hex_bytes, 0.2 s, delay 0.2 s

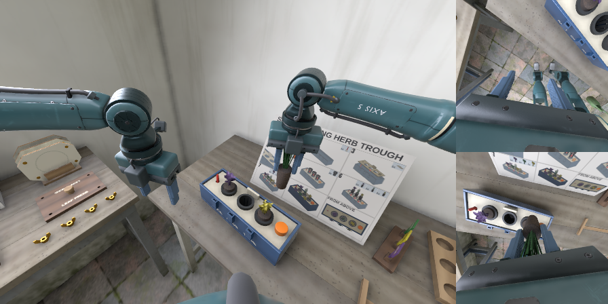R 152 322 347, 0 100 0, 97 0 -26, 35. L -159 334 267, -2 100 1, 95 2 -30, 67. Base. Head 4 38. Camera 576, 0 62 79, 100 0 0

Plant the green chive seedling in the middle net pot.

7E267896C800800800B0E80080080080080080062C800800800800800
